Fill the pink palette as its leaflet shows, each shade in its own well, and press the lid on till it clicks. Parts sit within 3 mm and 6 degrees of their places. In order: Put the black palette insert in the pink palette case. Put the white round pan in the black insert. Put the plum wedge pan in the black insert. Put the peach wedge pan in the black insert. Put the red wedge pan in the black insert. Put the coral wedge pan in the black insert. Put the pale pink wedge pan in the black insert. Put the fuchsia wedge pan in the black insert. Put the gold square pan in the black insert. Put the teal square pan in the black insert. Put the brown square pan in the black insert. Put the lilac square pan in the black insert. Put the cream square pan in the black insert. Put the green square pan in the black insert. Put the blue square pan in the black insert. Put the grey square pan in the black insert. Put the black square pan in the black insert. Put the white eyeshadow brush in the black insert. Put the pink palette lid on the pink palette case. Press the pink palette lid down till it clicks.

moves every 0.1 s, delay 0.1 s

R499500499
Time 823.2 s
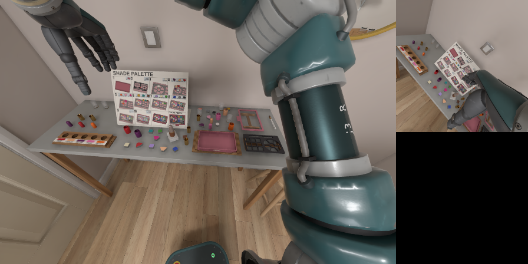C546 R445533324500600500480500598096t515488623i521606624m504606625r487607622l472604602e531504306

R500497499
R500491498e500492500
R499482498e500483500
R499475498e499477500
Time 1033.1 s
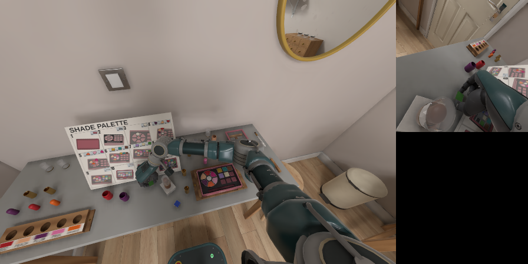C546 R448653313500600500414500448010t515528625i515562625m507544571r490541563l479539557e546596314

R500445499
R510442500500497500500
R526449501500493499500e520474509
R543463503500488499500e532479504
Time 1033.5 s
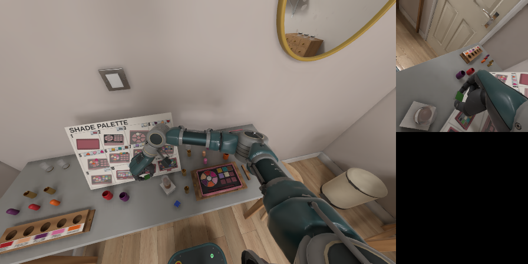C546 R449635313500600501415500447010t515528625i515562625m507544571r490541563l479539557e548589318

R555477505500483500500e538485499
R562489506500478500500
R564495507500475499500
R564499506500473499500
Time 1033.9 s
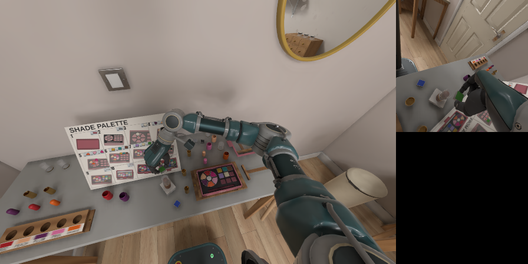C546 R473623316499600501432500427010t515528625i515562625m507544571r490541563l479539557e567582316

R564501506500472499500
R565501506500471499500e532492489
R565501507500471499500e528489490
R564501507500471499500e528491488
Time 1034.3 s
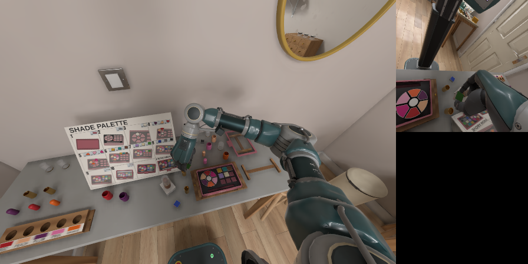C546 R496623318499600501460501408010t515528625i515562625m507544571r490541563l479539557e577580313

R564502506500472499500e527491487
R564504506500474498500e529484486
R564507506500476498500t499504499m500500499r500500499l500501499e530477485
R560514506500480499500e528478484
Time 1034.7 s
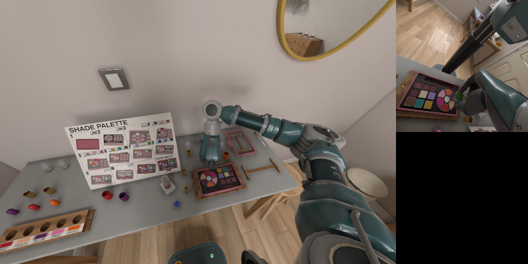C546 R525624322499600501501501400010t515528625i515562625m507544571r490541563l479539557e592572306

R553525505500484499500
R538535504500489499500
R520542501
R506540500500498499500
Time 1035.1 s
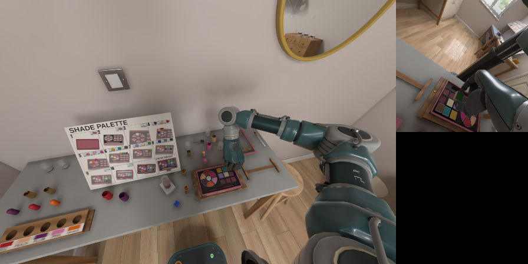C546 R543633324499600501520501402010t514528624i515563625m507544570r490541562l478540556e598571301

R500533499
R499521499
R500510499
R500502499
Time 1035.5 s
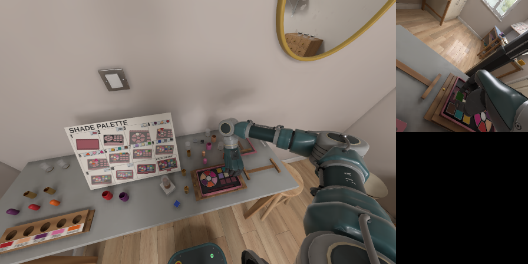C546 R545646323500600500522500402010t514528624i515563625m507544570r490541562l478540556e597576301

hold
hold
R499500499
R499503499500501500500
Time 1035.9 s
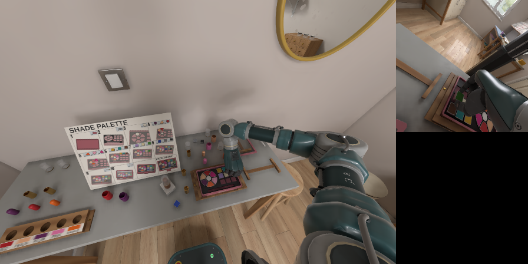C546 R545647324500600501522501402010t514528624i515563625m507544570r490541562l478540556e597576301

R499504499500502500500
R499504499t501503499
hold
hold
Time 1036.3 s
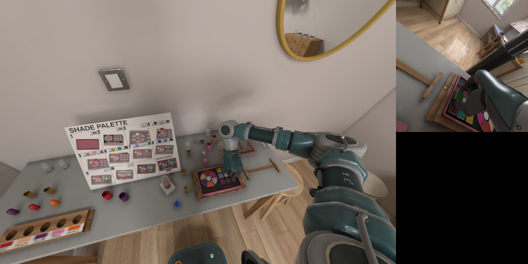C546 R545649324500600500520500402010t515528624i515563625m507544570r490541562l478540556e597577301

hold
Rt500502500i500499500
Rt500501500i500499500
Rt500499500i500501500
Rt500498500i500502500
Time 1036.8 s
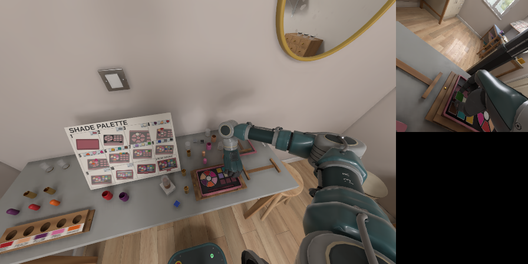C546 R545649324500600500520501402011t515528624i515563626m507544570r490541562l478540556e597577301

Rt500497500i500503500
Rt500497500i500503500
Rt500499500i500504500m500500502r500500501l500500501
Rr500500502l500500502
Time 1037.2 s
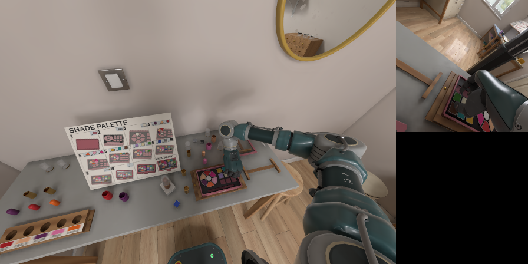C546 R545649324500600500520501402015t515525624i515566626m507544570r490541562l478540556e597577301

hold
Rm500500502r500500502
R499499499
R499496499r500500502l501499501
R500493499r500499501
R500492499
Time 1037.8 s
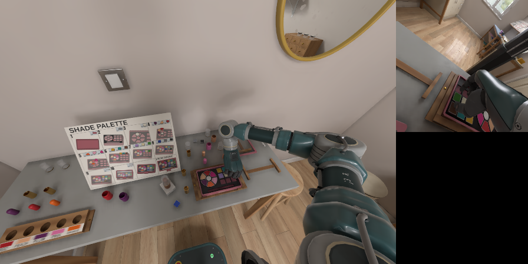C546 R545648324500600500520501402016t515525624i515569626m507544574r490541565l478540559e597577301

R500493499
R499496499
hold
hold
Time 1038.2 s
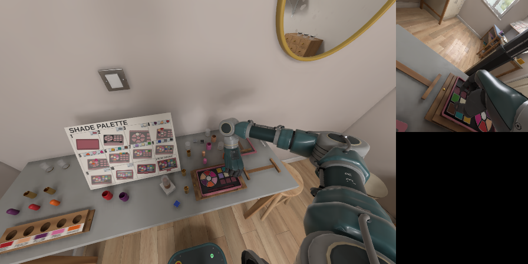C546 R545646324500600501520501402016t515525624i515569626m507544574r490540566l479539559e597576301

R488493493500503500500t501497500i500503500e498496503
R475487486500506500500
R460486478500511500500
R451491473500515500500t500499500
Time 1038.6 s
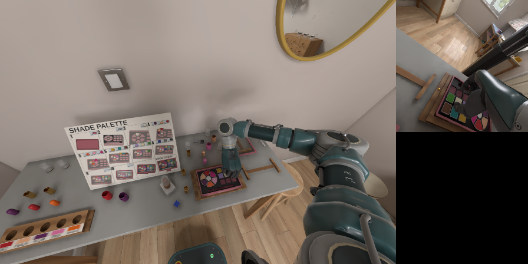C546 R538643321500600501515501401020t515523624i515571626m507544574r490540566l479539559e595575302

R444495470499520500500
R440497468499523501500e482511510
R438499467499525501500e481511510
R438500467500525500500
